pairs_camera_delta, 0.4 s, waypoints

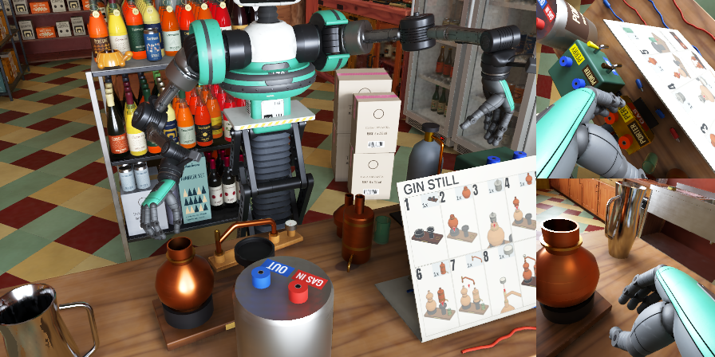R -256 137 1166, 28 96 4, -64 22 -74, 32, tips 15 23 124, 21 70 125, 4 70 125, -12 71 122, -28 73 109. L 515 -111 1100, -46 83 32, -84 -28 -47, 96, tips 15 12 123, 21 -106 124, 4 -106 125, -13 -107 122, -28 -104 102. Base. Camera 811, -3 -89 -46

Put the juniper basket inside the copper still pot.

R: position x=-4 y=+9 z=+92 rotation rx=+3.4 ry=+1.9 rz=+10.8 grip=-2 thumb thumb_x=-1 thumb_y=+0 thumb_z=+1 index index_x=+0 index_y=+0 index_z=+0 middle middle_x=+0 middle_y=-1 middle_z=+1 ring ring_x=+0 ring_y=+0 ring_z=+0 little little_x=+0 little_y=+0 little_z=+0 | L: position x=+0 y=+0 z=+0 | base forward=+0 left=+0 turn_left=+0.0
